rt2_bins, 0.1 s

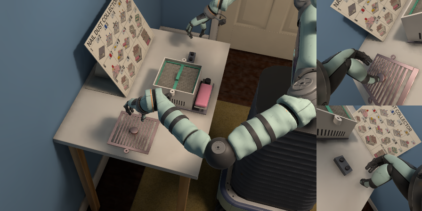R 495 -278 97, 0 0 -100, 96 29 0, 30, tips 13 18 104, 20 60 105, 5 60 105. L 616 227 90, 0 -1 -100, -93 37 0, 44, tips 12 -11 105, 20 -68 106, 6 -67 106. Base. Camera 324 983 1166, 16 -60 -78, -96 -27 1

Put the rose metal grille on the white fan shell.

0 128 128 128 128 128 128 161 128 128 128 128 128 128 128 128 128 130 130 121 127 128 125 114 128 128 128 128 128 128 128 128 128 128 128 128
